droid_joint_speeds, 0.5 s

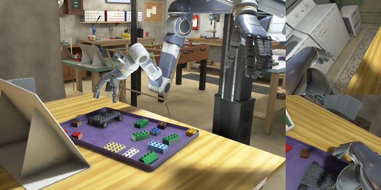R joints 8 21 -32 107 -30 -107 88, 494 -190 1086, 32 10 -94, 33 -94 1, 89, tips 15 -5 124, 24 99 125, 6 100 125, -10 40 66, -21 39 60. L joints 82 97 -64 116 69 -108 95, 406 402 1299, 15 -7 -99, -39 -92 1, 96, tips 15 12 123, 21 -106 124, 4 -106 125, -13 -107 122, -28 -104 102. Torso joints 751. Base. Camera 1008 854 1426, -54 -80 -27, -83 56 1

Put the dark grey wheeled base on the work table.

[0.03, -0.18, 0.00, -0.13, -0.06, 0.27, 0.11, 0.15, 0.000, 0.000, 0.001, 0.000, -0.004, 0.001, 0.000, 0.000, 0.000, 0.000, 0.000, 0.000, 0.002, 0.000, -0.001, 0.00, 0.00, 0.00, 0.00, 0.00, 0.00, 0.00, 0.00, 0.000, 0.000, 0.000, 0.000, 0.000, 0.000, 0.000, 0.000, 0.000, 0.000, 0.000, 0.000, 0.000, 0.000, 0.000, 0.000, 0.000, 0.000, 0.000]
